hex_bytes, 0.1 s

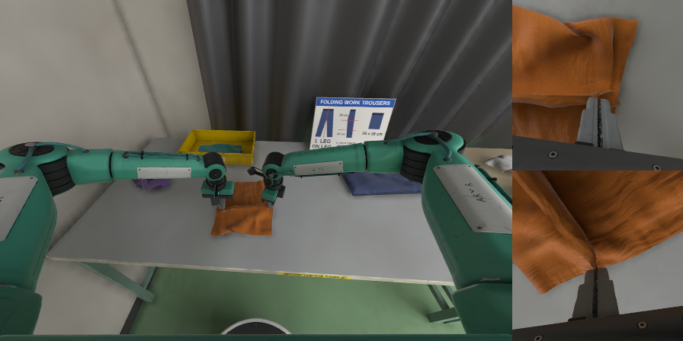R 61 576 426, 0 100 -1, 37 1 93, 2. L -137 569 418, 0 100 0, -100 0 4, 2. Base. Head 0 42. Camera 630, 0 67 74, 100 0 0

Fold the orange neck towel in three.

8148258098038017DDF467BB81080D800803815F9A800800800800800
